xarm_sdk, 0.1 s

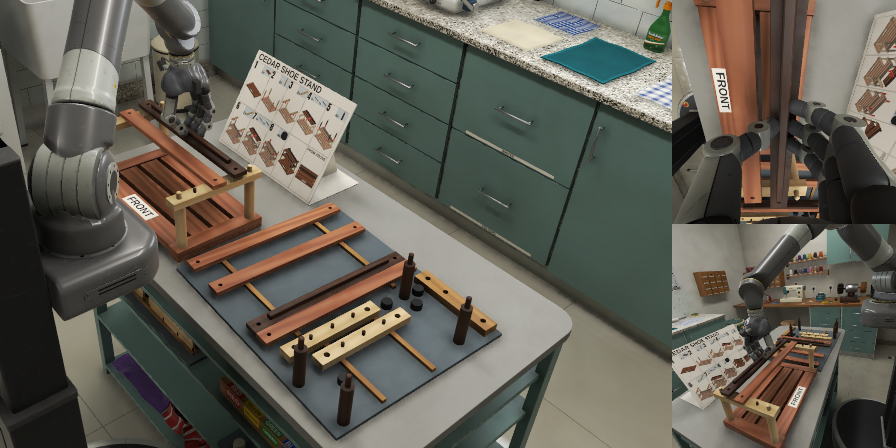R 539 421 216, 5 0 -100, 100 0 5, 9, tips 0 -18 176, 30 14 178, 0 14 178, -30 14 178. Base. Camera -329 -988 1131, 57 57 -59, 74 -67 8
arm.set_servo_cartesian([538.9, 420.9, 216.2, 176.9, 0.1, 89.9])
arm.set_gripper_position(51)
arm.move_thumb(0.0, -18.1, 175.9)
arm.move_index(30.3, 14.3, 177.7)
arm.move_middle(0.0, 14.3, 177.7)
arm.move_ring(-30.3, 14.3, 177.9)
base.move(0.0, 0.0, 0.0)

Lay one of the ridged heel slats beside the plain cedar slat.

arm.set_servo_cartesian([539.0, 421.2, 211.0, 176.9, 0.1, 89.9])
arm.set_gripper_position(0)
arm.move_thumb(0.0, 1.2, 167.1)
arm.move_index(30.3, 5.6, 174.1)
arm.move_middle(0.0, 4.9, 173.9)
arm.move_ring(-30.3, 4.9, 174.3)
